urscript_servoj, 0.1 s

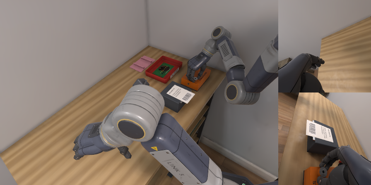R joints 17 19 53 93 23 -112 -96, 334 -414 72, 0 1 -100, 80 60 0, 20, tips 15 29 125, 24 64 126, 7 65 126, -10 40 66, -22 39 59. L joints -4 42 -3 99 -2 -104 6, 553 154 277, 0 0 -100, -100 0 0, 96, tips 15 12 123, 21 -106 124, 4 -106 125, -13 -107 122, -28 -104 102. Torso joints 697. Base. Camera 377 324 697, 25 -66 -71, -96 -27 -9
servoj([0.3002, 0.3276, 0.9195, 1.6157, 0.3999, -1.9624, -1.6831]) # right
rq_move(202) # right
set_thumb([0.015, 0.029, 0.125]) # right
set_index([0.024, 0.064, 0.126]) # right
set_middle([0.007, 0.065, 0.126]) # right
set_ring([-0.010, 0.040, 0.066]) # right
set_little([-0.022, 0.039, 0.059]) # right
servoj([-0.0674, 0.7280, -0.0593, 1.7274, -0.0367, -1.8123, 0.1042]) # left
rq_move(0) # left
set_thumb([0.015, 0.012, 0.123]) # left
set_index([0.021, -0.106, 0.124]) # left
set_middle([0.004, -0.106, 0.125]) # left
set_ring([-0.013, -0.107, 0.122]) # left
set_little([-0.028, -0.104, 0.102]) # left
set_torso([0.697])
set_base([0.000, 0.000, 0.0000])

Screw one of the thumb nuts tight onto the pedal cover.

servoj([0.2553, 0.2893, 0.9546, 1.6560, 0.4306, -1.9063, -1.5900]) # right
rq_move(245) # right
set_thumb([0.016, 0.036, 0.122]) # right
set_index([0.023, 0.060, 0.124]) # right
set_middle([0.006, 0.061, 0.124]) # right
set_ring([-0.010, 0.040, 0.064]) # right
set_little([-0.021, 0.039, 0.058]) # right
set_base([0.000, 0.000, -0.0003])
